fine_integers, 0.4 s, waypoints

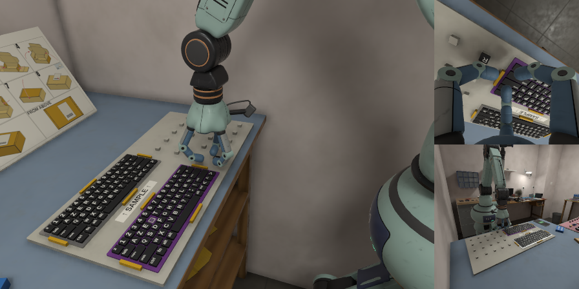R 406 -27 38, 1 1 -100, -1 100 1, 26, tips 0 -21 132, 18 11 133, -19 10 132. Base. Camera 180 513 435, 31 -80 -52, -94 -35 -2
40585,-2720,3832,-213,31345,120,2637,0,-2130,13224,1810,1052,13303,-1865,1033,13250,0,0,0

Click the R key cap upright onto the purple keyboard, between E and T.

40734,-6479,2190,-77,31384,-64,2623,0,-2123,13224,1819,1059,13299,-1882,1082,13257,25,-24,-1
